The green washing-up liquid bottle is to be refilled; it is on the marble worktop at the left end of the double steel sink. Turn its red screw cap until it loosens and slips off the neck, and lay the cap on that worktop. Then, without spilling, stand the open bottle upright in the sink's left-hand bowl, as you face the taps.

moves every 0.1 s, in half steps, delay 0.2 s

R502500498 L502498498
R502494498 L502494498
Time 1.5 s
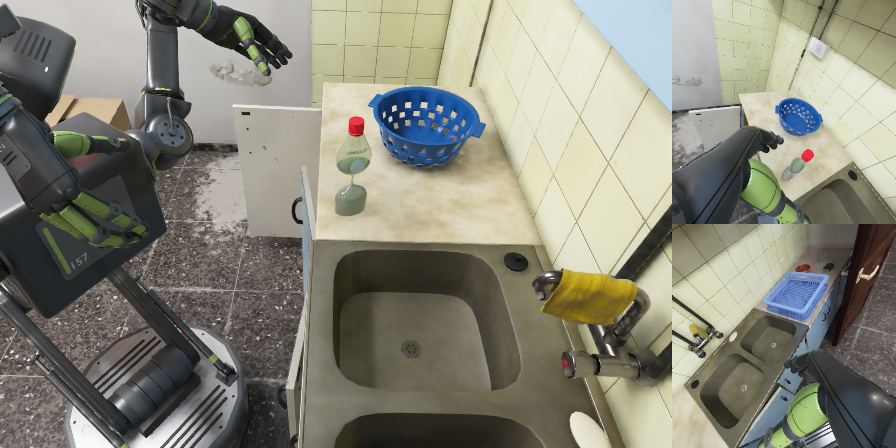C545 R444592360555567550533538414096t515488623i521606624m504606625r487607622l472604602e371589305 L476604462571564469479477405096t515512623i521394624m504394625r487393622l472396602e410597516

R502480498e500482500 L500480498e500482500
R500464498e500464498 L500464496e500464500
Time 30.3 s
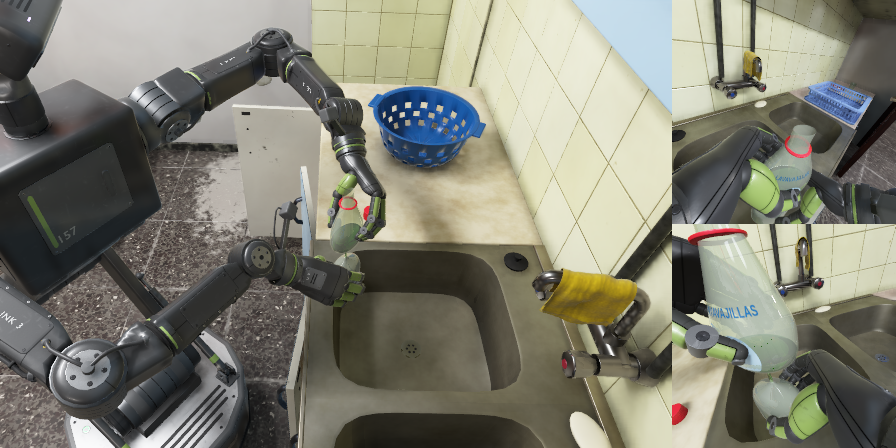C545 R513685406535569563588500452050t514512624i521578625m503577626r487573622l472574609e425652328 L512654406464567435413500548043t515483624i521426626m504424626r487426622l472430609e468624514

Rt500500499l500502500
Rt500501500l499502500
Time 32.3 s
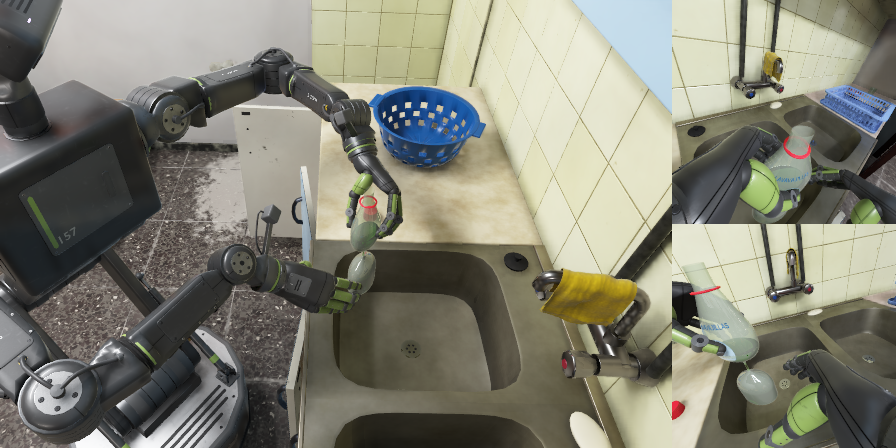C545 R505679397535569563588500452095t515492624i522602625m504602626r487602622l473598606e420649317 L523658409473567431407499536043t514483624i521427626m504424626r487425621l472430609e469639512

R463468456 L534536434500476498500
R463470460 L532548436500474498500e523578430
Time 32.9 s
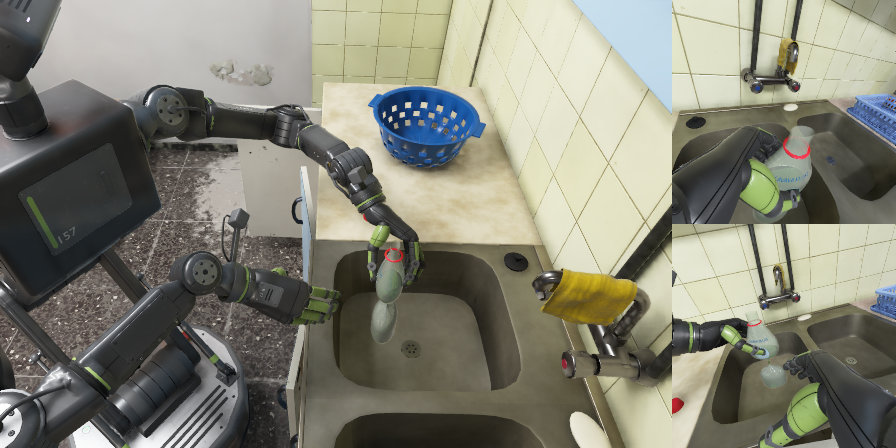C545 R495671385535569563588500452095t515492624i522602625m504602626r487602622l473598606e411644304 L535676390493567426400500510043t514483624i521427626m504424626r487425621l472430609e476664492

L498574496500480500500
L494564500502484500500
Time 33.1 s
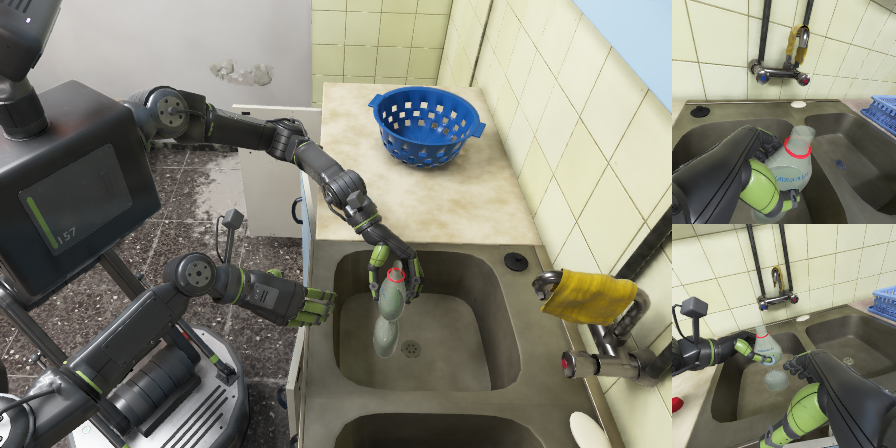C545 R494670384535569563588500452095t515492624i522602625m504602626r487602622l473598606e410643304 L536685389499567426400500501043t514483624i521427626m504424626r487425621l472430609e473670490

R498498498 L496548500502488498500
L496536500500490498500t503476495i499512497r500503500
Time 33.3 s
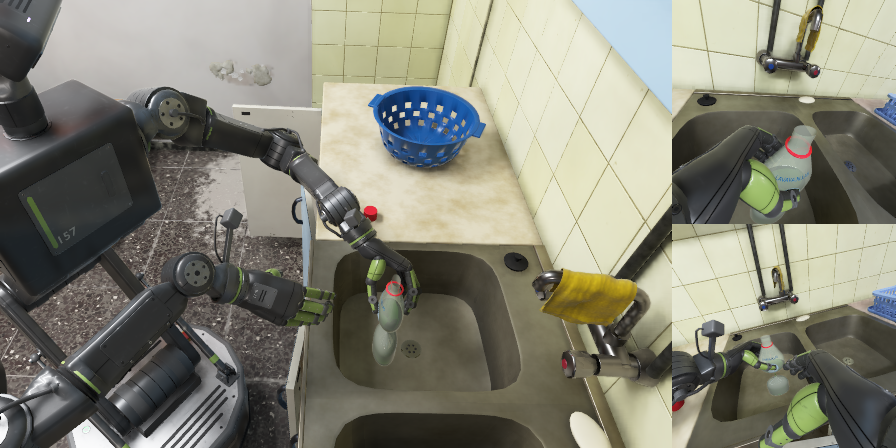C545 R494670384535569563588500452095t515492624i522602625m504602626r487602622l473598606e410643303 L536693389504567426400500494043t514483624i521427626m504424626r487425621l472430609e471675488

L496522500500494500500
L496512500
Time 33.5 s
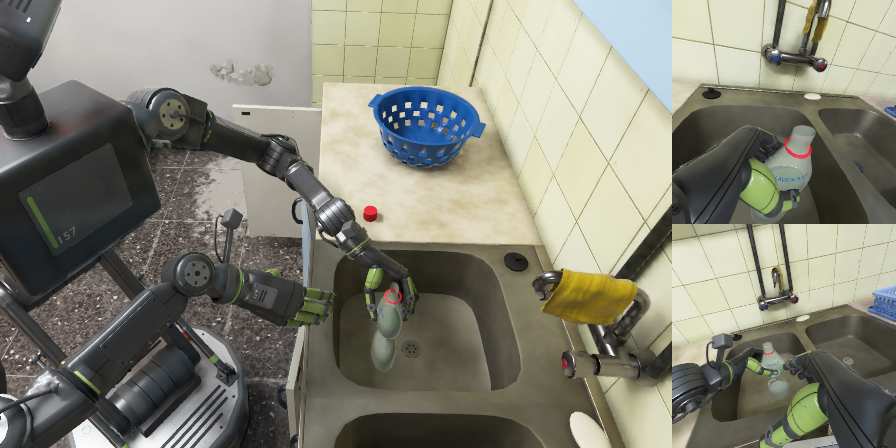C545 R494670384535569563588500452095t515492624i522602625m504602626r487602622l473598606e410643303 L536698389507567426400500491043t514483624i521427626m504424626r487425621l472430609e468678487

L496504500500498500500
hold
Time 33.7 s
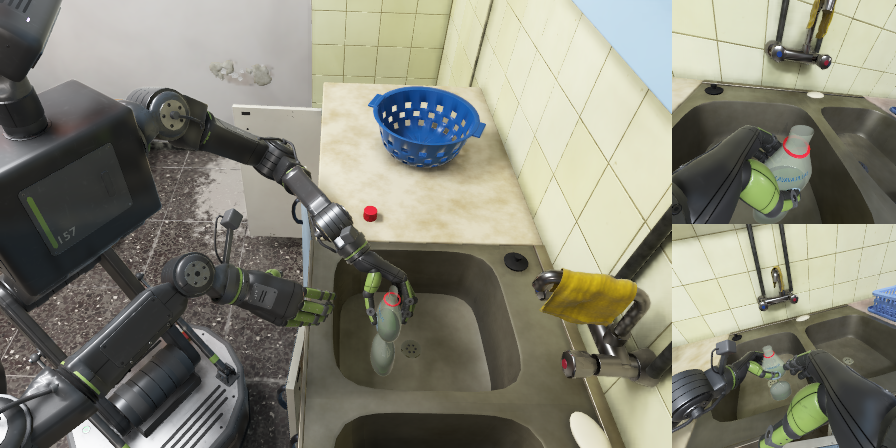C545 R494670384535569563588500452095t515492624i522602625m504602626r487602622l473598606e410643303 L536699389508567426401500490043t515483624i521426625m504424626r487425622l472430609e468679487

L498494500
hold
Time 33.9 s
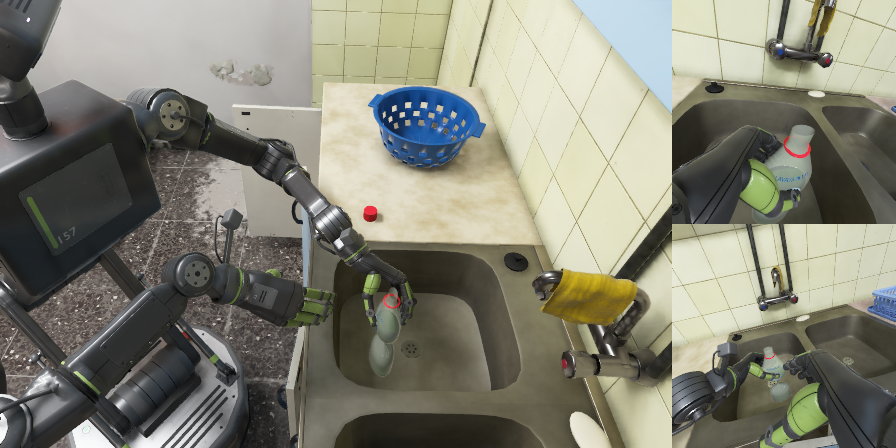C545 R494670384535569563588500452095t515492624i522602625m504602626r487602622l473598606e410643303 L536700389508567426401500489043t515483624i521426625m504424626r487425622l472430609e467679486

hold
hold
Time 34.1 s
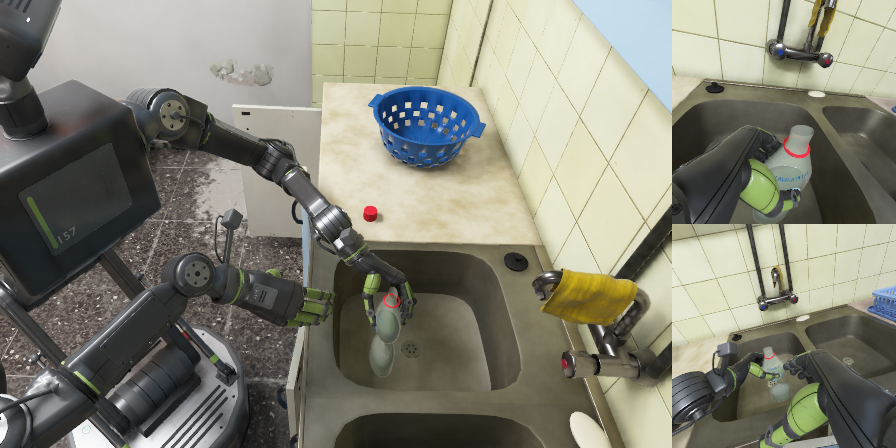C545 R494670384535569563588500452095t515492624i522602625m504602626r487602622l473598606e410643303 L536700389508567426401500489043t515483624i521426625m504424626r487425622l472430609e467679486

L498494502
L498492502
